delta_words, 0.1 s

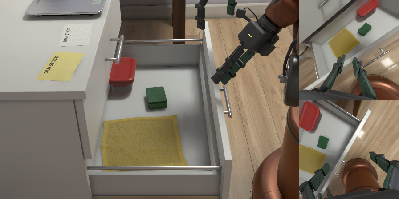R 195 597 1287, 0 100 0, 73 0 68, 138. L 183 649 1027, -58 81 2, 66 45 61, 30. Camera 869, -2 57 82, 100 4 0

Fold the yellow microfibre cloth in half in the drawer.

R right 0 L left 58 down 1 near 26 tipaway 7 ccw 10
